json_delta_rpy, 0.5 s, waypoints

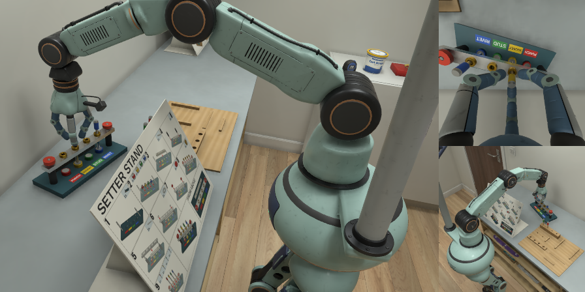R 665 -28 121, 0 -2 -100, 51 86 -1, 26, tips 0 -20 146, 18 11 146, -19 11 146. Base. Camera 172 728 688, 10 -83 -56, -98 -18 10

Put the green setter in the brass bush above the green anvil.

{"arm": {"position": {"x": -0.2, "y": -1.0, "z": 16.5}, "thumb": {"thumb_x": 0.0, "thumb_y": -0.1, "thumb_z": -0.7}, "index": {"index_x": 0.4, "index_y": 0.3, "index_z": 0.0}, "middle": {"middle_x": -0.6, "middle_y": 0.5, "middle_z": -0.5}}, "base": {"forward": 0.6, "left": -0.1, "turn_left": 0.0}}
